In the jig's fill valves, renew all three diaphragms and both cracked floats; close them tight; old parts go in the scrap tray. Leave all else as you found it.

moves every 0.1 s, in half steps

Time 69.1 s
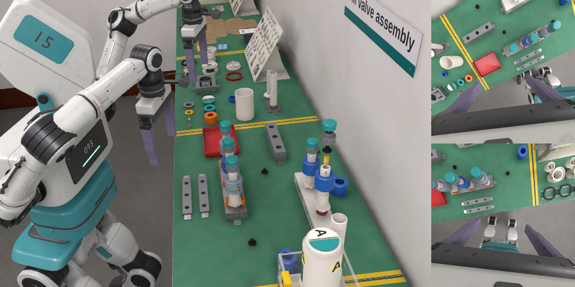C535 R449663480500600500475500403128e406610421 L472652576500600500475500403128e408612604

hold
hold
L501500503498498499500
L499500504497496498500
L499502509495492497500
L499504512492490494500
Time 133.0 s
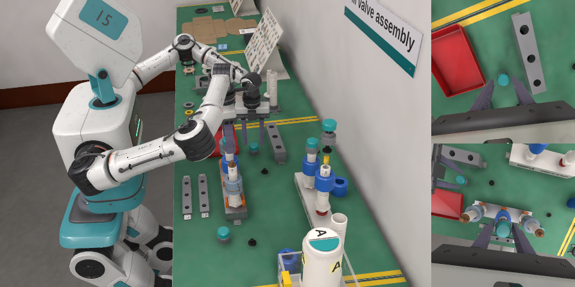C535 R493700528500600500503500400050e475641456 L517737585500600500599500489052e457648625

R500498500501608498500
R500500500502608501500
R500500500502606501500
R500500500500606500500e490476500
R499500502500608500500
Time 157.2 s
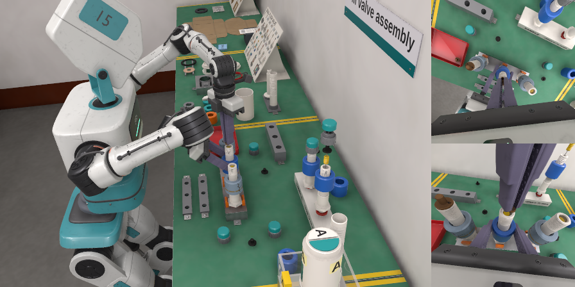C535 R498720528574567502503499400056e473638467 L494694528500600500559500419006e462629596

L500480500
L500488500
hold
L500500500
hold
R500500500500500500522 L502500504
L512496521500502500500
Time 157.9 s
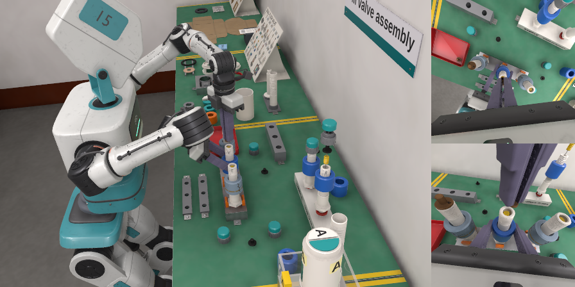C535 R498720528574567502503500400056e473638467 L494691528500600500559500419006e461628596

L522496542500504500500
L533510564500506500500
L537526579500506500500e494518554
L532540588500506500500e491522559
L522546588500508500500e488528562
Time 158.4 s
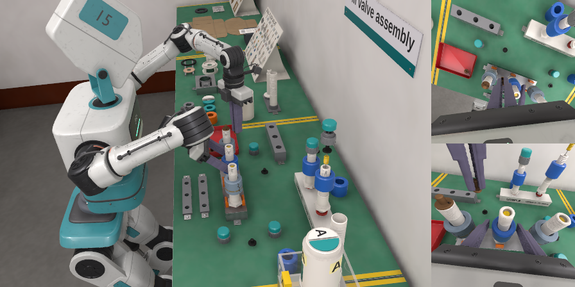C535 R498720528574567502503500400078e473638467 L502696547500600499554499416006e460633609

L510552587502508501500e483528563
R497496501 L500554585501506498500
R481482499 L486556580501506498500
R461466500 L474558577500508500500
R450456499500498500500 L464560573502508501500
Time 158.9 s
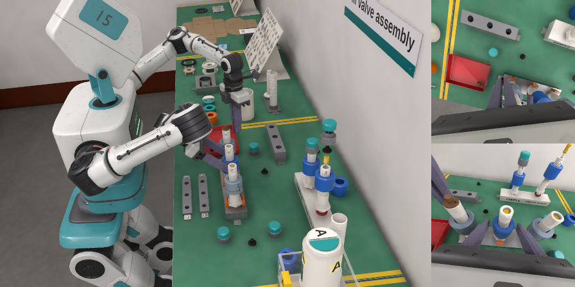C535 R493716528574567502503500400078e472635467 L501711570500600499548499412006e453642628

R447454507500494500500 L458562568502506501500
R452460535500488500500 L449564562500506500500
R463470564500484500500 L448566557500506500500e448526554
R482486585500480500500 L450570551502506501500
R501504590500478500500 L457572541502506501500
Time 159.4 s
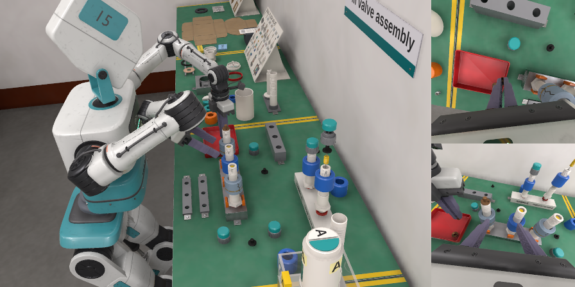C535 R482707541573567512516500401078e469631475 L487730587500600500542500409006e440651644

R522526576500480500500 L474574523500504500500
R540540555500484500500 L491568506500502500500
R549546534 L500550500
R548544519 L500532500500500500514
R536536511 L500516500
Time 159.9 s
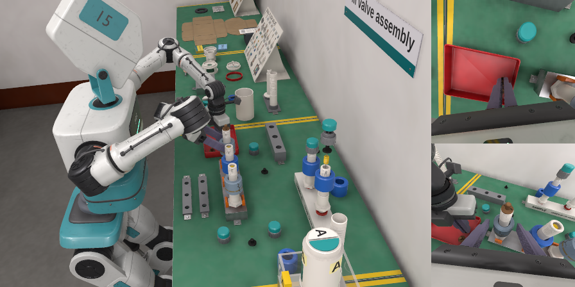C535 R492717555572567519526499404078e471638480 L484746590500600500540500409006e438658646

R525526505
R513512502
R504504501 L500500500
hold
R501500498500498500472
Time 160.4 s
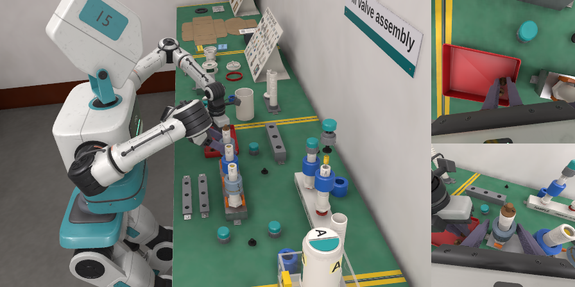C535 R496720556572567520527500404078e472640481 L484746590500600500540500409020e438658646

hold
hold
hold
hold
hold
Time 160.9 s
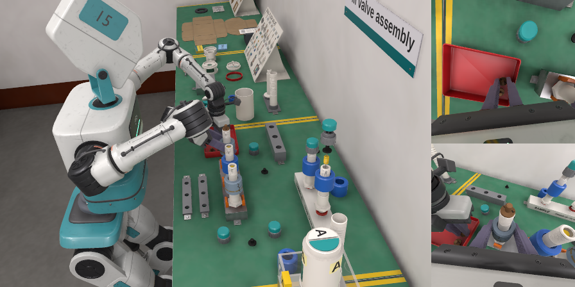C535 R496720555571567520528500404055e472640480 L484746590500600500541500409020e438658646

hold
R500500500500500500491
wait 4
L500484500
L500458500
L502432497500500500503e493470500
L501414491e496462495
